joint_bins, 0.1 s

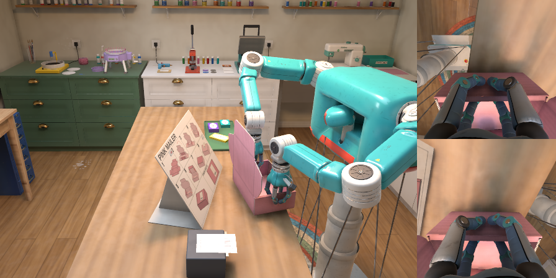R joints 95 39 -106 103 94 -59 -55, 411 -118 59, -2 0 -100, -71 70 1, 12, tips 0 -11 122, 12 0 122, 0 14 123, -13 0 123. L joints 65 37 -69 105 -108 90 124, 407 113 59, 0 0 -100, 70 71 0, 11, tips 0 12 123, 12 0 122, 0 -13 123, -13 0 122. Torso joints 502. Base. Camera 906 1011 773, -24 -87 -43, -97 26 1

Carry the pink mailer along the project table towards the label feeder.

128 128 128 128 128 128 128 0 128 128 128 127 128 127 128 128 128 128 128 128 128 128 128 128 128 128 128 0 128 128 128 128 128 128 128 128 128 128 128 128 128 128 128 128
